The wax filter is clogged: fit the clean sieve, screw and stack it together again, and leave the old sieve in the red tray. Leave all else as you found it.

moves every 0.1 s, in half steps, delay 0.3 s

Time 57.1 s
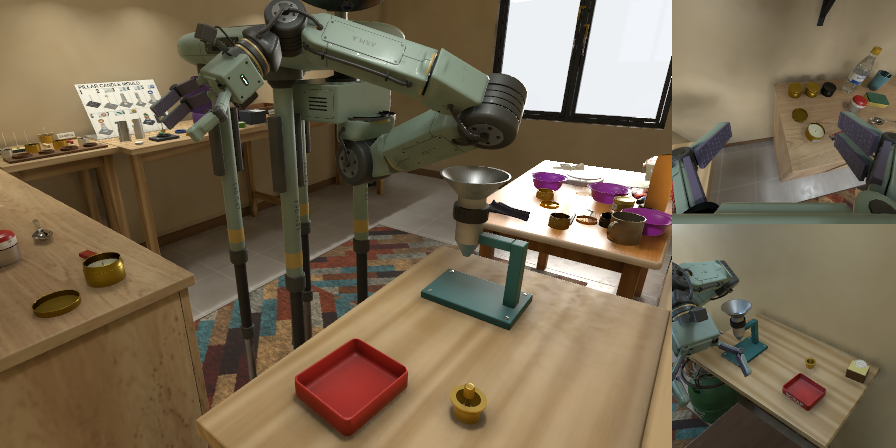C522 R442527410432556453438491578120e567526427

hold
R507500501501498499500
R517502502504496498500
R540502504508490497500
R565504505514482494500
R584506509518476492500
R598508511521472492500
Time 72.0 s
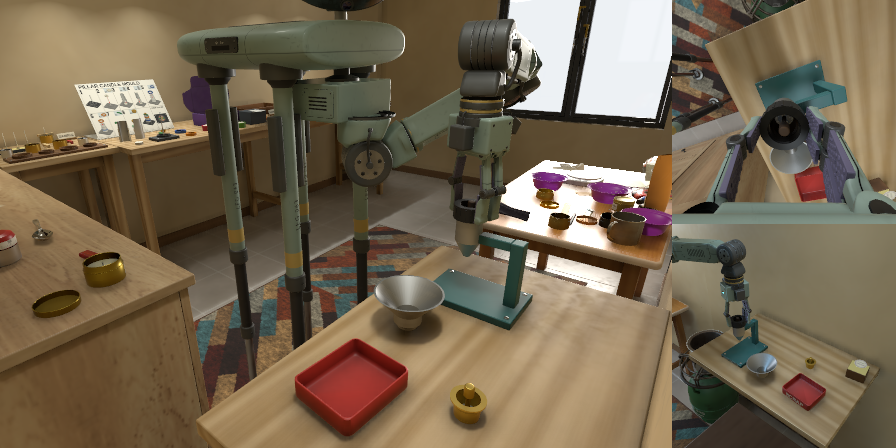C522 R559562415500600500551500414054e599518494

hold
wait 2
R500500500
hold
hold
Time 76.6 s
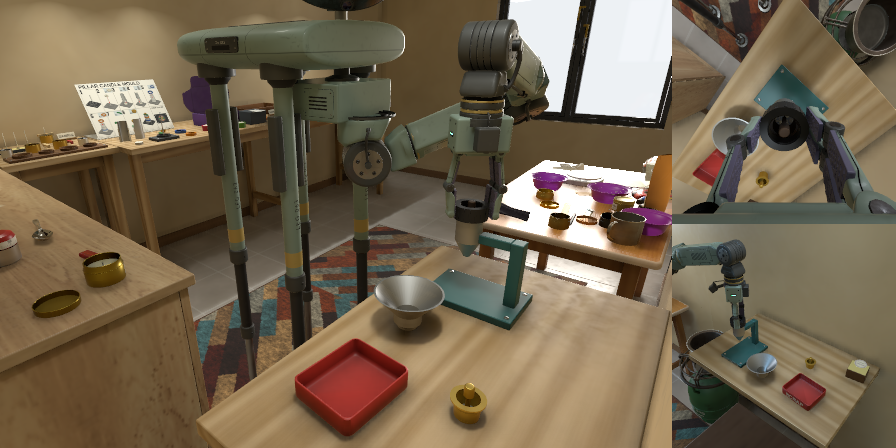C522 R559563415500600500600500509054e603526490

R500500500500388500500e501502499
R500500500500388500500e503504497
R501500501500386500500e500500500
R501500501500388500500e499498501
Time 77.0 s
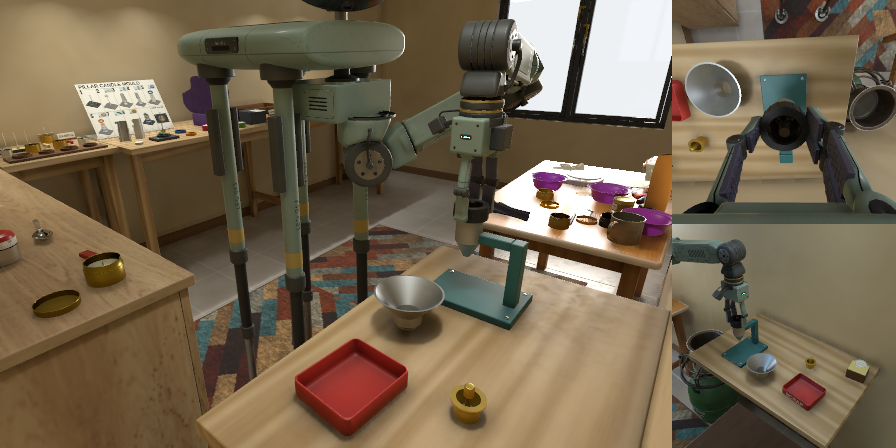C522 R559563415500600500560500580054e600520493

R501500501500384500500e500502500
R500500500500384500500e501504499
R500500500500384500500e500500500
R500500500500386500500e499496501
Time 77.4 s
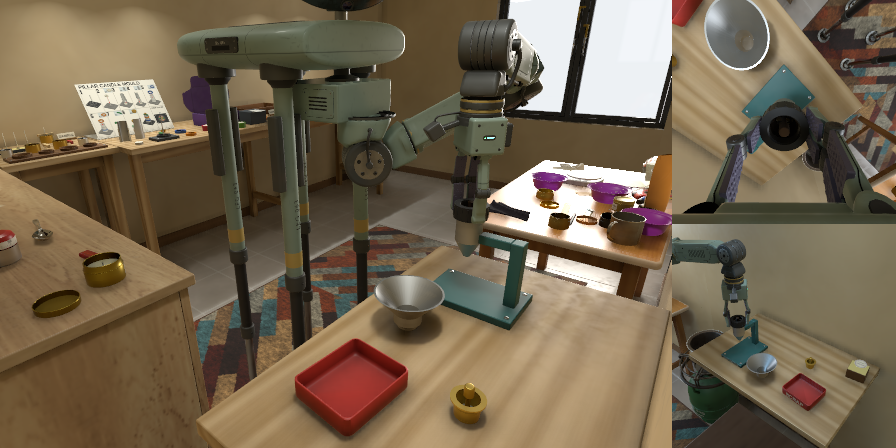C522 R559562415500600500483500599054e600520493

R499500501500386500500e501502501
R499500501500386500500e503504500
R499500501500386500500e500500503
R499500501500386500500e499496504
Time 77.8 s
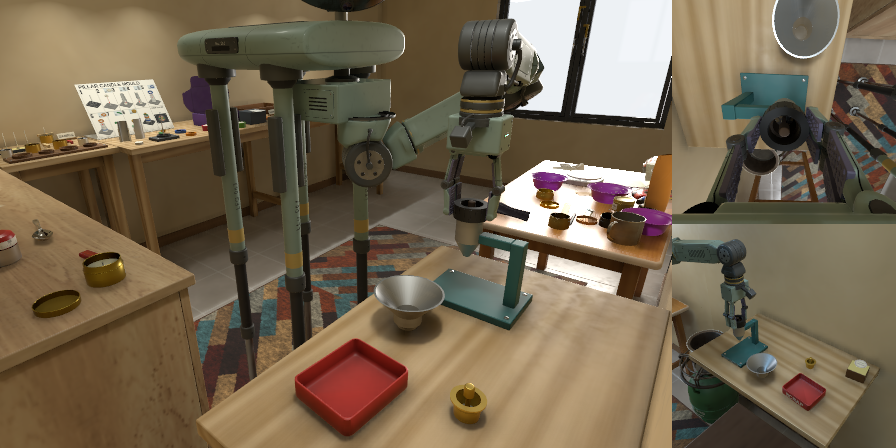C522 R559562415500600500416500553054e600520493

R499500501500384500500e501502501
R499500501500386500500e503504500
R500500500500386500500e501500501
R500500500500386500500e500498503
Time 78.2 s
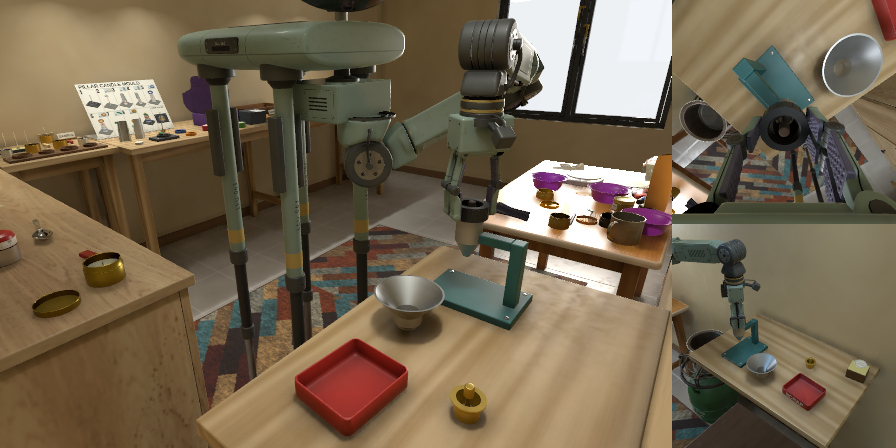C522 R559562415500600500403500474054e600520493

R500500500500386500500e501502501
R500500500500388500500e501504499
R500500500500390500500e496494504
R500500500500400500500e499498501
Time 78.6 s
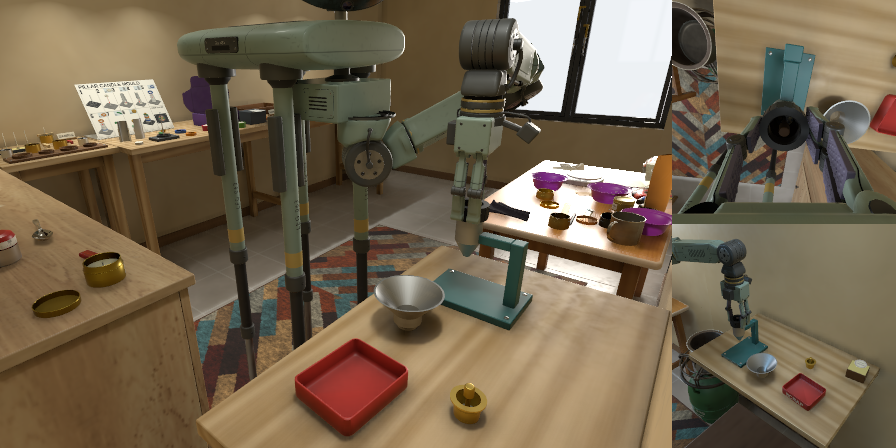C522 R559562415500600500455500411054e600520493

R500500500499416499500e497496503
R500500500500452500500
R500500500500482500500
hold
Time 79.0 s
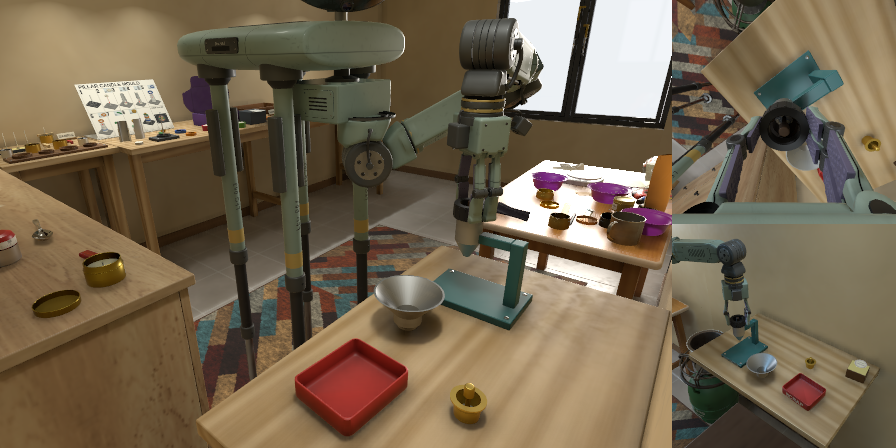C522 R559562415500600500531500405054e600520493

hold
R500500500500500500511
hold
hold
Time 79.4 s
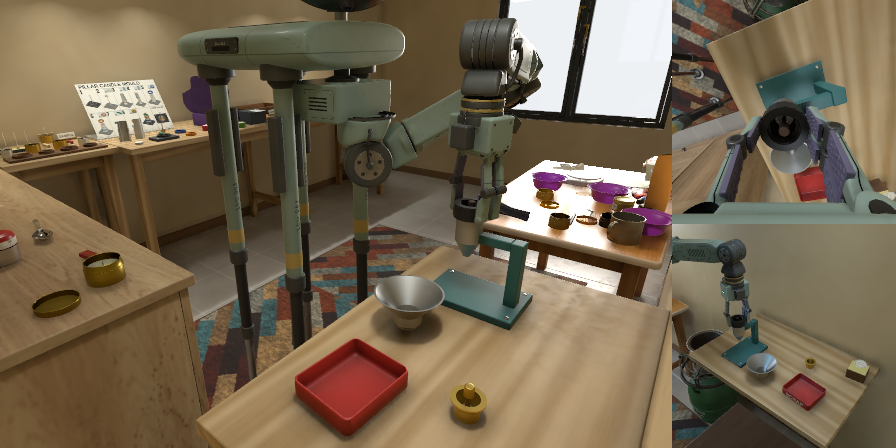C522 R559562415500600500551500414054e600519494

hold
R500500500499512499500
R500500500499534499500
R500500500500564500500
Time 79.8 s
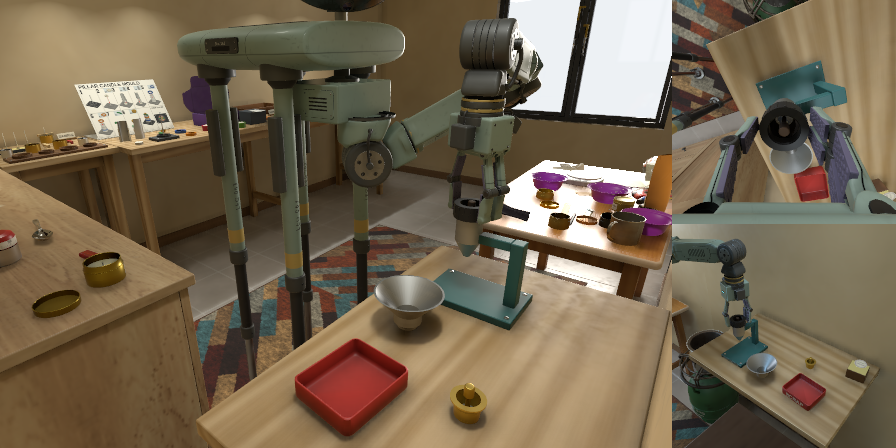C522 R559562415500600500551500414065e600519494

R500500500501592501500e525554469
R500500500500606500500e520548472
R500502500500612500500e510530483
R500502500500614500500e503508494
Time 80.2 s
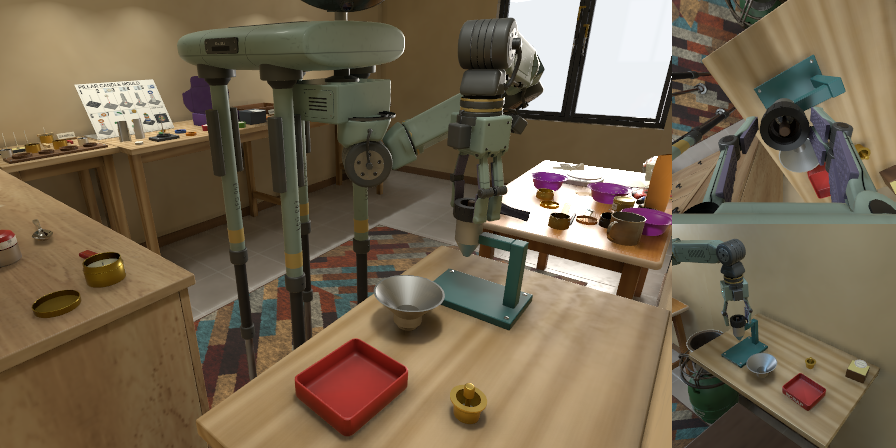C522 R559562415500600500528500404065e601522492

R499500499500612500500e500500497
R500500500500614500500e500500497
R500500500500616500500e499498499
R500500500500616500500e497492503
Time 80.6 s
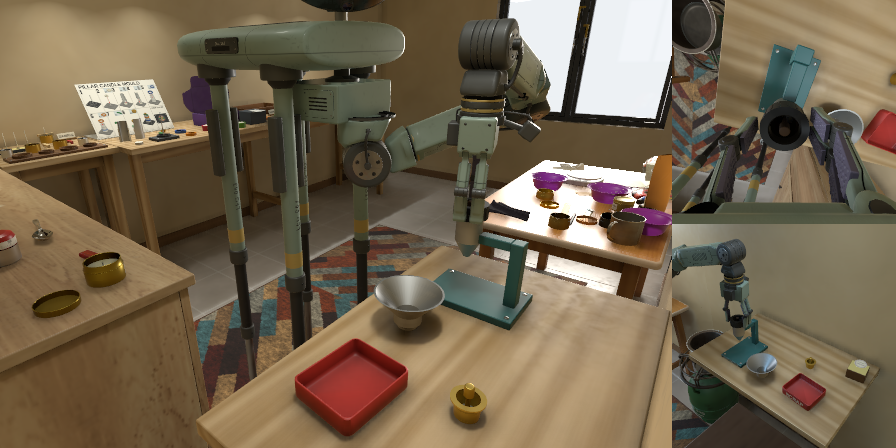C522 R559562415500600500451500413065e604529488

R500500500499616499500e497494503
R500500500499616499500e501504499
R500500500500614500500e501504499
R500500500500612500500e500500500
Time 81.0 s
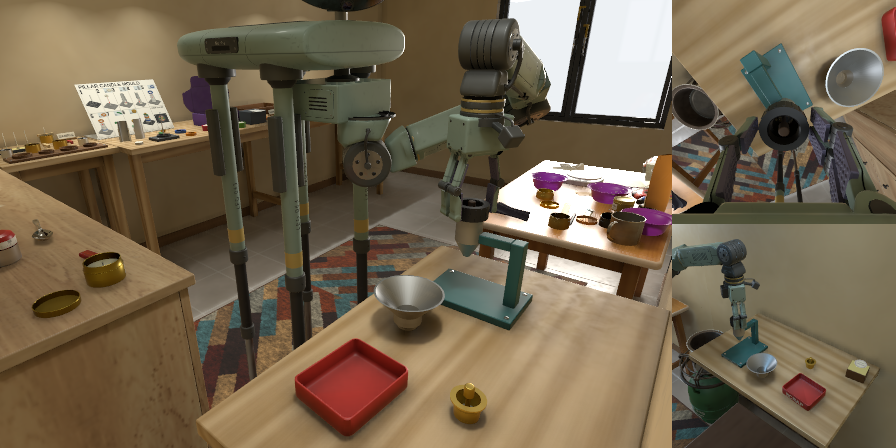C522 R559562415500600500403500477065e604529488

R500500500500614500500e500500500
R500500500500614500500e499498499
R500500500500616500500e497494503
R500500500500616500500e500502497
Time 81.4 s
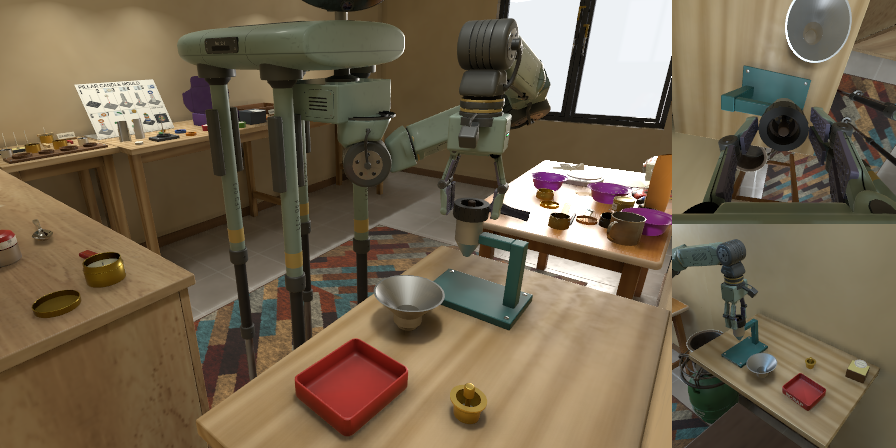C522 R559562415500600500418500557065e604529488

R500500500500616500500e501506496
R501500499500616500500e500500500
R500500500500612500500e499496501
R500500500500614500500e500498500
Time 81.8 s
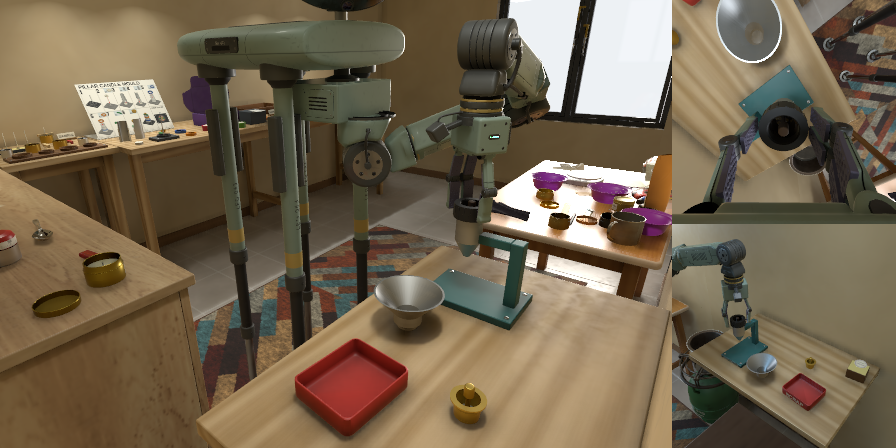C522 R559562415500600500486500599065e604529488

R500500500500614500500e499498499
R500500500500614500500e497494503
R500500500500614500500e500504497
R500500500500602500500e500500500
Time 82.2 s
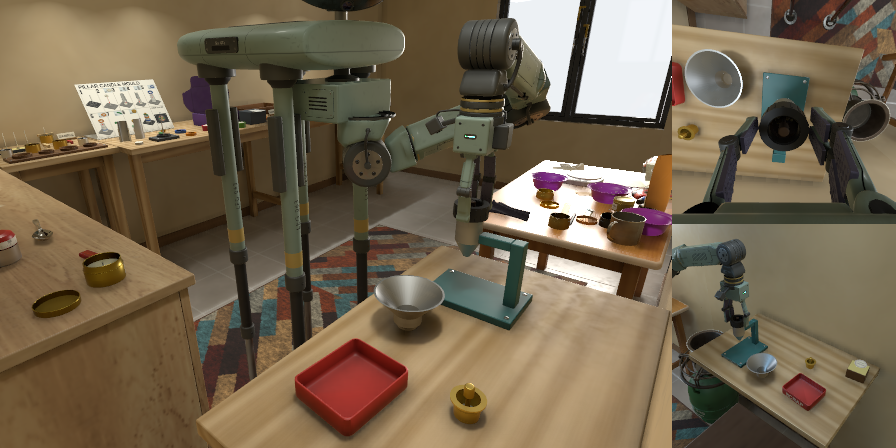C522 R559562415500600500565500576065e604529488

R500500500500586500500
R499500501500560500479e505514491
R500500500500534500500
R500500500501514499500
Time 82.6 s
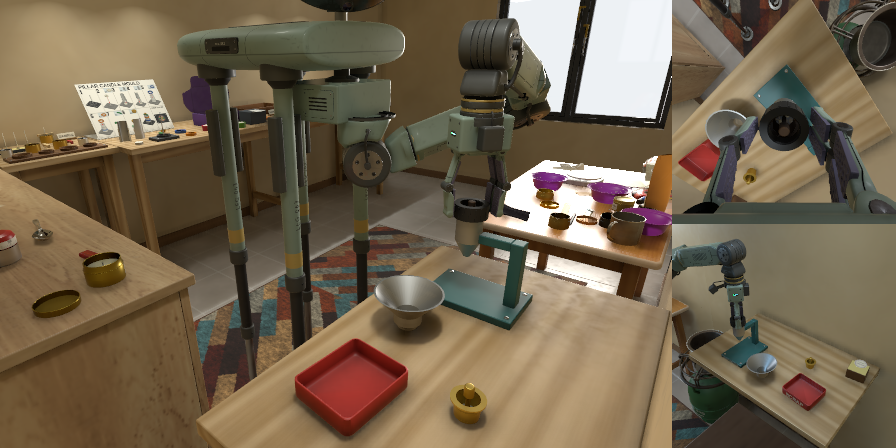C522 R559562415500600500600500506065e604529488

R500500500
R500500500500488500500
R500500500499464499500
R500500500499436499500
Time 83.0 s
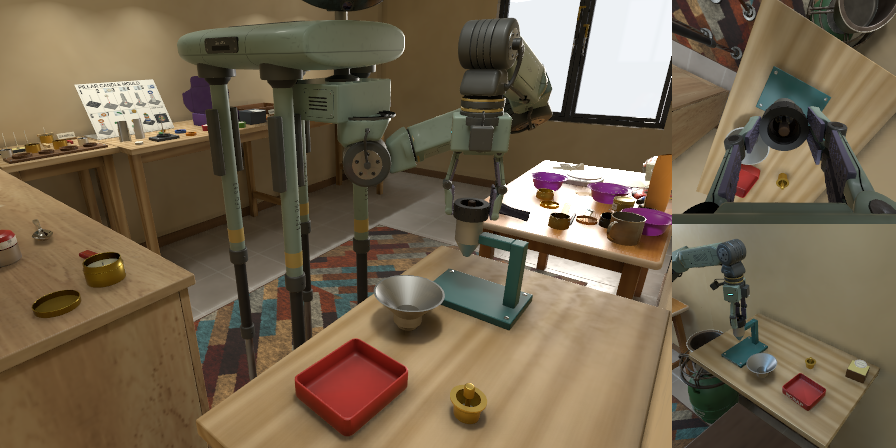C522 R559562415500600500597500476055e605532487

R500500500500408500500
R500500500500392500500
R500500500500388500500e483462522
R500500500500388500500e493488507
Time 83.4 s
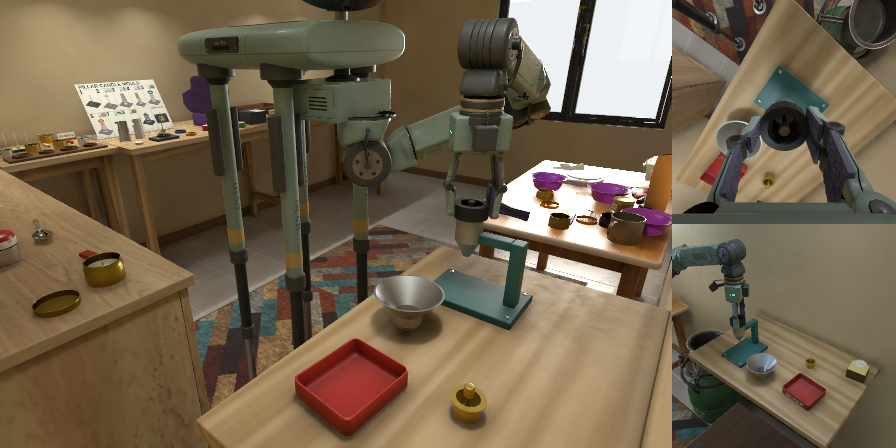C522 R559562415500600500600500501054e604528489

R500500500500386500500e500500500
R500500500500386500500e500498500
R500500500500384500500e500500500
R501500501500384500500e501504499
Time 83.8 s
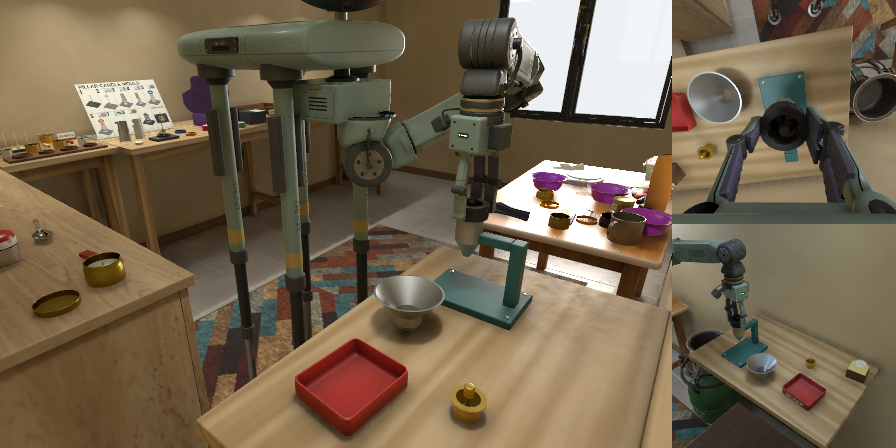C522 R559562415500600500569500572054e601521493

R500500500500386500500e501502499
R500500500500386500500e497494503
R500500500500384500500e496492504
R500500500500386500500e497496503
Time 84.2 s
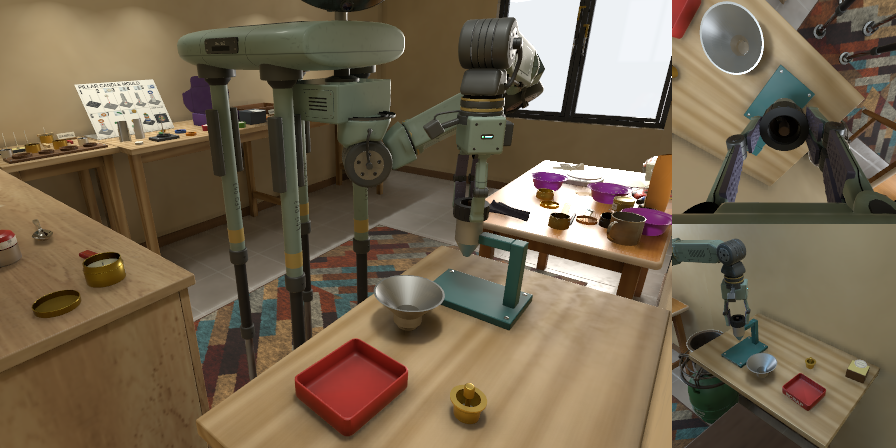C522 R559562415500600500493500600054e601521493

R499500501500388500500e504506498
R499500501500388500500e501502501
R499500501500384500500e499498501
R500500500500384500500e503506497
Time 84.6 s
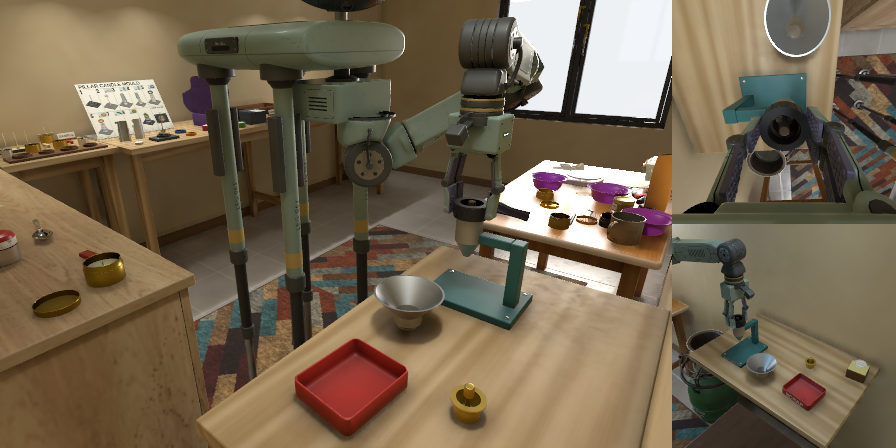C522 R559562415500600500421500561054e600520493

R500500500500386500500e499496501
R500500500500384500500e499496501
R500500500500386500500e503504500
R500500500500386500500e500500500
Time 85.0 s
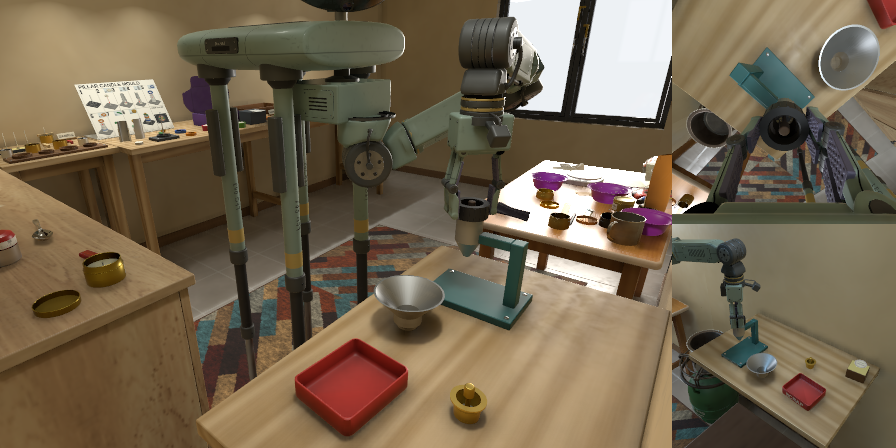C522 R559562415500600500401500484054e601521493

R500500500500388500500e501502499
R500500500500386500500e499498501
R500500500500386500500e499498501
R500500500500394500500e493488507
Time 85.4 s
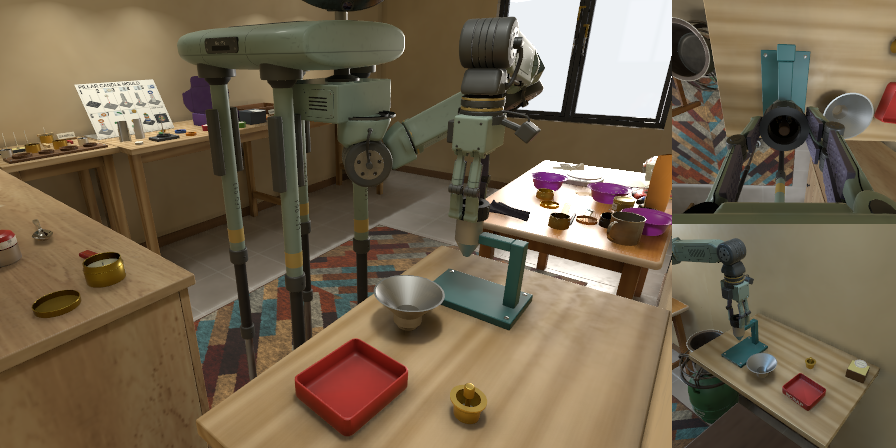C522 R559562415500600500446500416054e600520493

R500500500500408500500e493488507
R500500500500434500500e500500500
R500500500500468500500
hold
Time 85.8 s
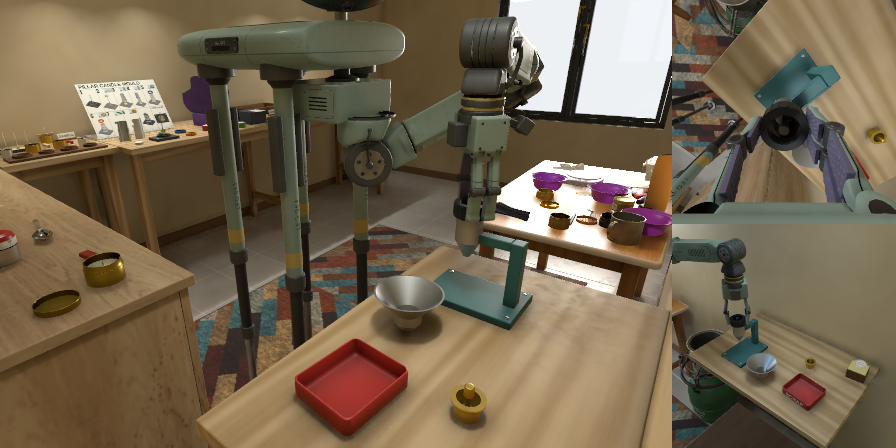C522 R559562415500600500523500403054e600519494

hold
R500500500500500500511
hold
hold
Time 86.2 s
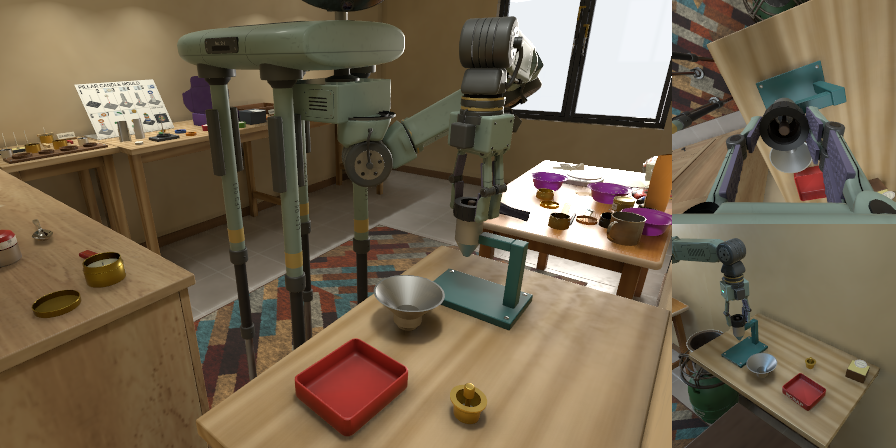C522 R559562415500600500551500414054e600519494

hold
R500500500500504500500
R500500500500524500500
R500500500500548500500e516532485
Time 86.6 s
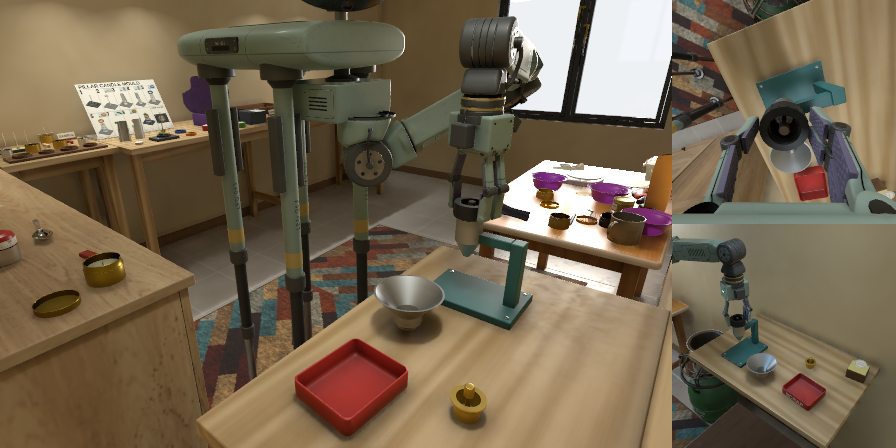C522 R559562415500600500551500414065e600519494

R500502500500578500500
R500502500500600500500
R500500500500610500500e513534480
R500500500500612500500e504510493
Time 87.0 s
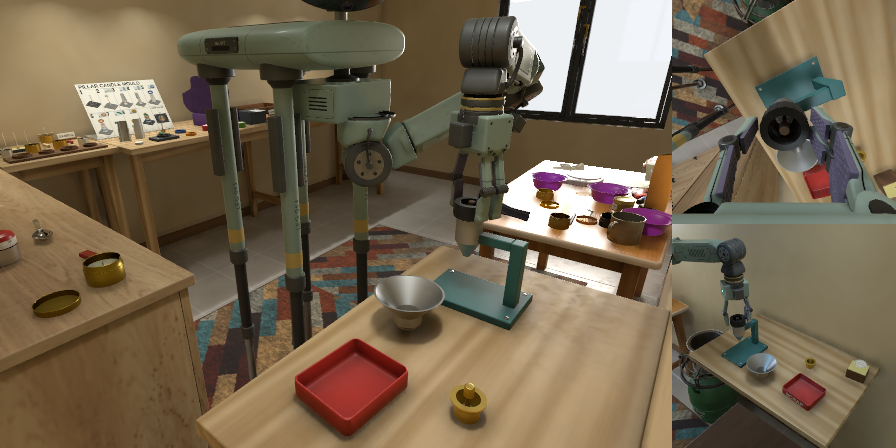C522 R559562415500600500536500407065e601522492

R500500500500614500500e500500500
R500500500500616500500e499498499
R500500500499614499500e497494503
R500500500499614499500e501504499
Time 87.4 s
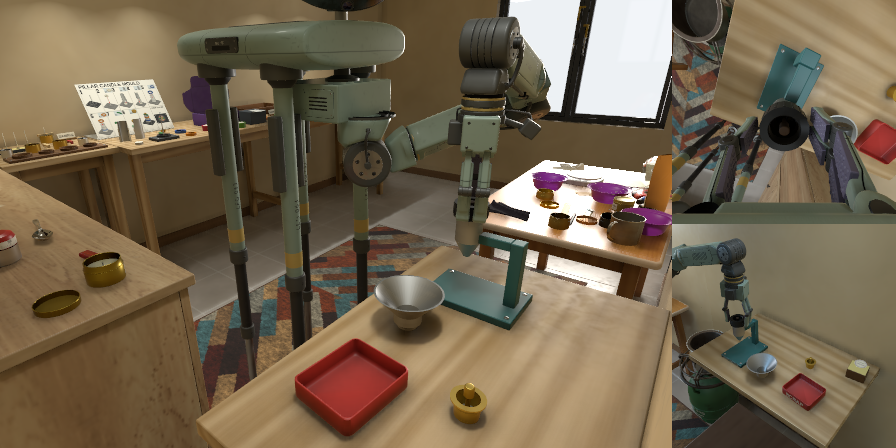C522 R559562415500600500461500408065e604529488

R500500500500616500500e503508494
R500500500500614500500e499500499
R500500500500614500500e497492503
R500500500500612500500e499496501
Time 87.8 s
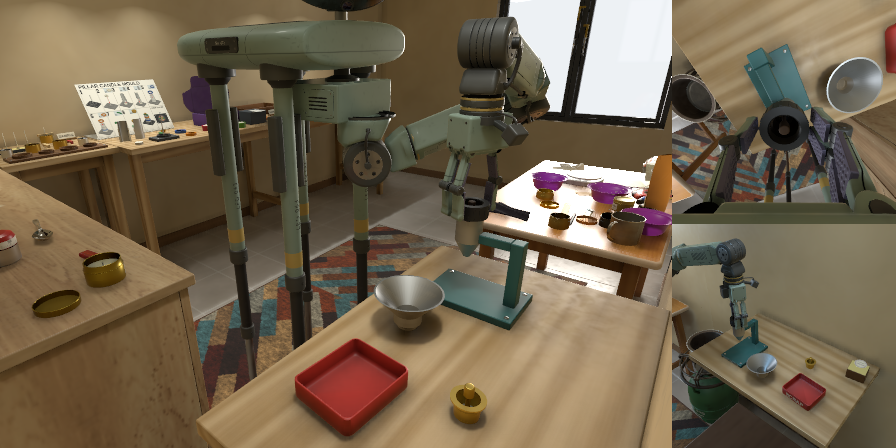C522 R559562415500600500405500468065e604529488

R500500500500614500500e500500500
R500500500500612500500e499498501
R500500500500612500500e501504496
R500500500500612500500e501506496
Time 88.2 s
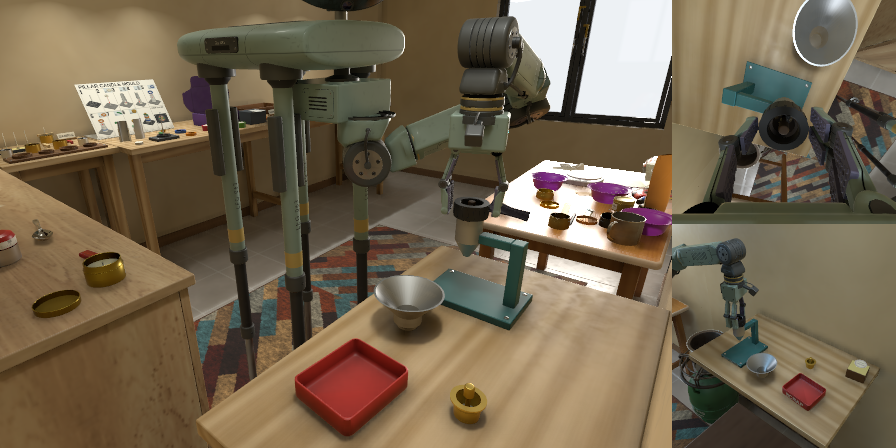C522 R559562415500600500413500549065e604529488

R500500500500614500500e499498499
R500500500500614500500e497494503
R500500500500612500500e500498503
R500500500500614500500e500500500
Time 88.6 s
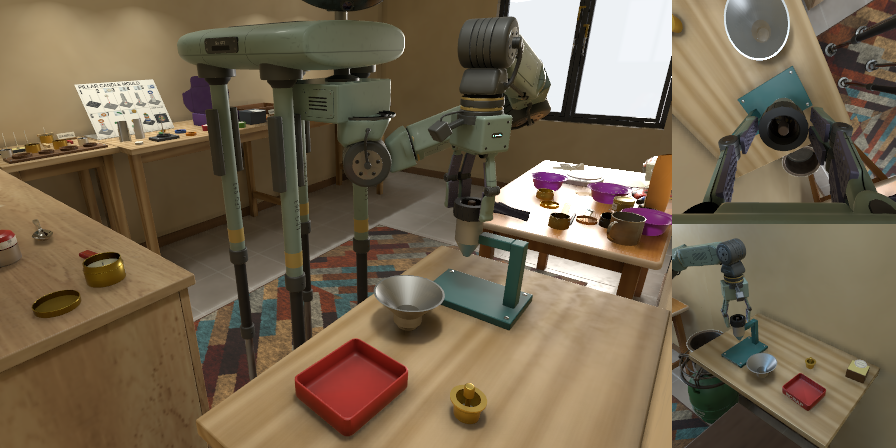C522 R559562415500600500477500597065e604530488

R500500500500616500500e499496501
R500500500500612500500e501504496
R500500500500612500500e501506496
R500500500500610500500e499496501
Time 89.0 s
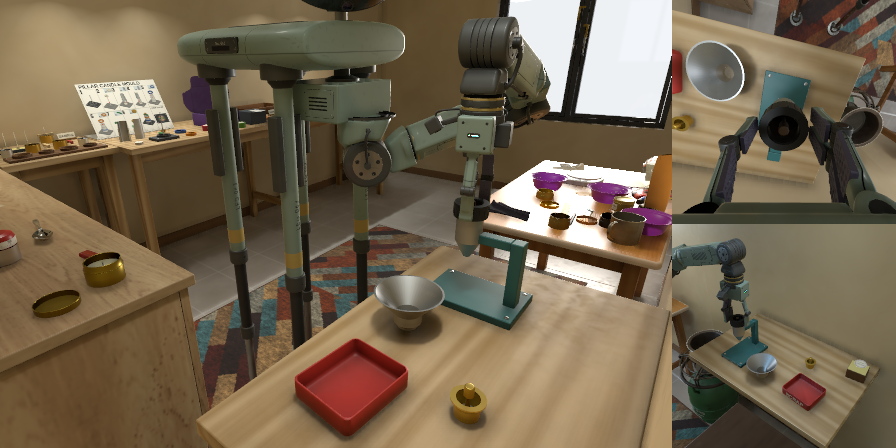C522 R559562415500600500557500582065e604529488

R500500500500596500500e501502499
R500500500500576500479
R500502500500548500500
R500500500500524500500
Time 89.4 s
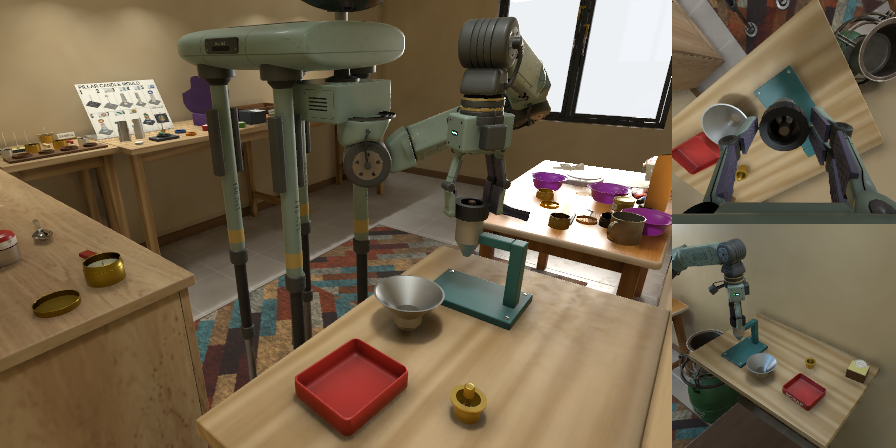C522 R559562415500600500599500516065e604529488

hold
R500500500500498500500
R500500500500476500500
R500500500500452500500
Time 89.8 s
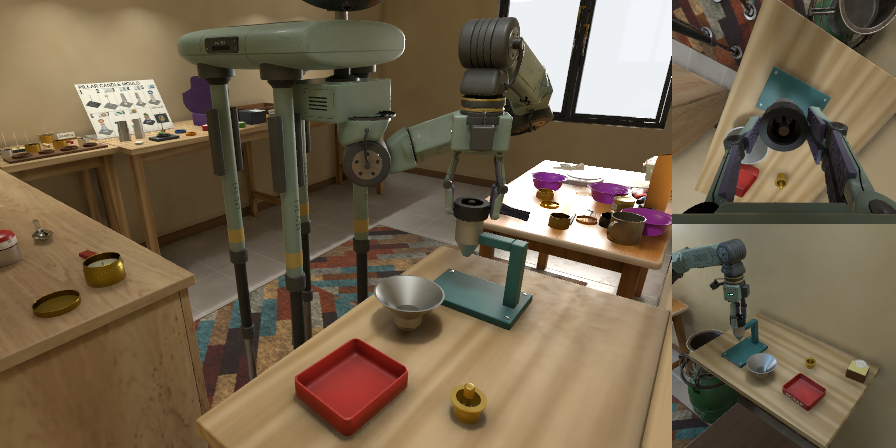C522 R559562415500600500597500477055e605533486

R500498500500422500500e484454526
R500498500500398500500
R500498500500386500500
R500498500501386499500e484466515
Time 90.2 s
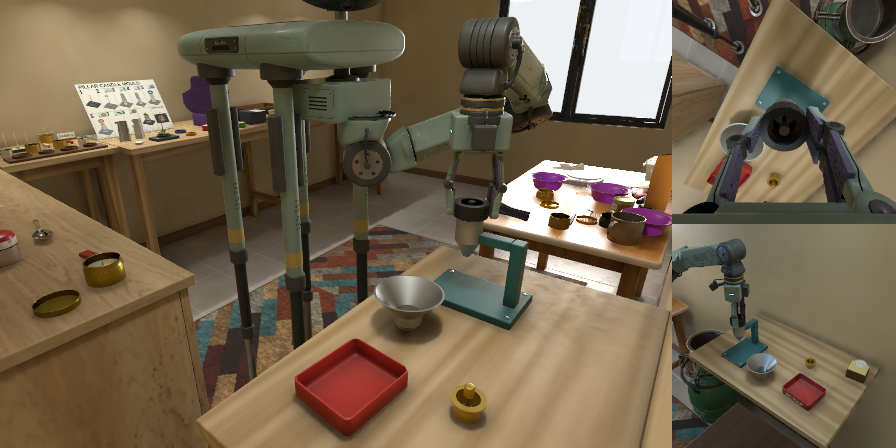C522 R559562415500600500600500493054e605531487

R500498500500388500500e496494502
R500498500500386500500e501502499
R500498500500386500500e499496499
R501498501500386500500e497496500
